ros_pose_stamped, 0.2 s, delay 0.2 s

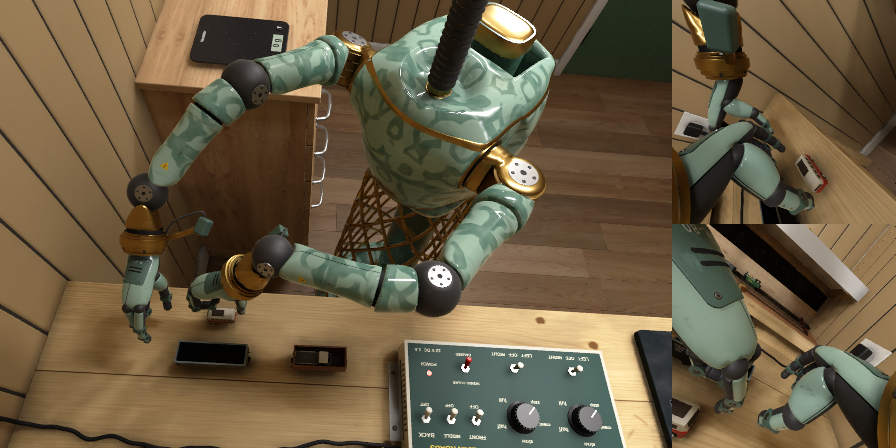R 593 -53 67, 13 29 -95, 82 50 27, 32, tips 13 9 105, 13 70 105, 5 37 62. L 510 -14 51, 11 11 -99, -71 70 0, 41, tips 13 -2 105, 12 -75 105, 5 -37 62. Camera 574 257 760, -39 -32 -86, -73 68 8
right_pose: {position: {x: 0.5926, y: -0.0528, z: 0.0668}, orientation: {x: -0.474, y: -0.865, z: -0.162, w: 0.013}}
right_gripper: {position: 0.0320}
right_thumb: {thumb_x: 0.0125, thumb_y: 0.0086, thumb_z: 0.1046}
right_index: {index_x: 0.0130, index_y: 0.0698, index_z: 0.1054}
right_middle: {middle_x: 0.0054, middle_y: 0.0367, middle_z: 0.0622}
left_pose: {position: {x: 0.5099, y: -0.0141, z: 0.0509}, orientation: {x: -0.384, y: 0.920, z: 0.033, w: 0.072}}
left_gripper: {position: 0.0412}
left_thumb: {thumb_x: 0.0128, thumb_y: -0.0022, thumb_z: 0.1048}
left_index: {index_x: 0.0122, index_y: -0.0753, index_z: 0.1052}
left_middle: {middle_x: 0.0054, middle_y: -0.0367, middle_z: 0.0624}

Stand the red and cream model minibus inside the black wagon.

right_pose: {position: {x: 0.5925, y: -0.0528, z: 0.0667}, orientation: {x: -0.474, y: -0.865, z: -0.162, w: 0.013}}
right_gripper: {position: 0.0322}
right_thumb: {thumb_x: 0.0126, thumb_y: 0.0084, thumb_z: 0.1046}
right_index: {index_x: 0.0130, index_y: 0.0700, index_z: 0.1054}
right_middle: {middle_x: 0.0054, middle_y: 0.0367, middle_z: 0.0623}
left_pose: {position: {x: 0.5098, y: -0.0152, z: 0.0371}, orientation: {x: -0.384, y: 0.920, z: 0.033, w: 0.072}}
left_gripper: {position: 0.0410}
left_thumb: {thumb_x: 0.0128, thumb_y: -0.0028, thumb_z: 0.1048}
left_index: {index_x: 0.0123, index_y: -0.0755, index_z: 0.1052}
left_middle: {middle_x: 0.0054, middle_y: -0.0367, middle_z: 0.0620}
